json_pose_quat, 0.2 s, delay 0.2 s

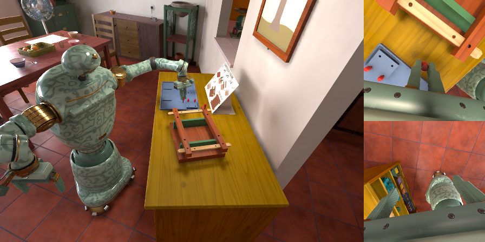R 387 -425 230, 0 0 -100, -86 -51 0, 110. L 484 452 168, 18 -10 -98, -49 -87 0, 14. Base. Camera 937 -518 851, -32 70 -64, 88 47 6
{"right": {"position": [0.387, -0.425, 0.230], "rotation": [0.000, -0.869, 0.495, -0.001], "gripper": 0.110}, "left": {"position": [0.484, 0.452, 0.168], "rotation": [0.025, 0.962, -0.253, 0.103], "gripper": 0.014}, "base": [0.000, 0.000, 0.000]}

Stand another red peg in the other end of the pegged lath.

{"right": {"rotation": [0.001, -0.869, 0.495, -0.001]}, "left": {"position": [0.489, 0.362, 0.205], "rotation": [0.028, 0.962, -0.254, 0.101], "gripper": 0.000}}
